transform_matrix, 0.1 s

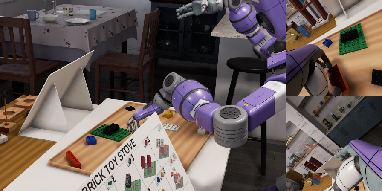R 496 -248 417, 28 94 -21, 94 -31 -12, 96, tips 15 -12 123, 21 106 124, 4 106 125, -13 107 122. L 547 249 47, -1 1 -100, -98 -21 1, 33, tips 15 -14 109, 15 -80 110, 6 -44 66, -10 -41 59. Base. Camera 190 1570 680, 25 -91 -33, -96 -28 3
right matrix: 0.177 0.943 0.283 0.496 0.159 -0.311 0.937 -0.248 0.971 -0.121 -0.205 0.417; gripper: 0.096; thumb: 0.015 -0.012 0.123; index: 0.021 0.106 0.124; middle: 0.004 0.106 0.125; ring: -0.013 0.107 0.122
left matrix: 0.205 -0.979 -0.013 0.547 -0.979 -0.205 0.007 0.249 -0.010 0.011 -1.000 0.047; gripper: 0.033; thumb: 0.015 -0.014 0.109; index: 0.015 -0.080 0.110; middle: 0.006 -0.044 0.066; ring: -0.010 -0.041 0.059
base: 0.000 0.000 0.000

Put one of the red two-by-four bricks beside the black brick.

right matrix: 0.177 0.943 0.283 0.496 0.159 -0.311 0.937 -0.248 0.971 -0.121 -0.205 0.416
left matrix: 0.205 -0.979 -0.013 0.547 -0.979 -0.205 0.008 0.249 -0.010 0.011 -1.000 0.050; gripper: 0.017; thumb: 0.015 -0.025 0.107; index: 0.017 -0.069 0.107; middle: 0.006 -0.044 0.064; ring: -0.010 -0.042 0.057
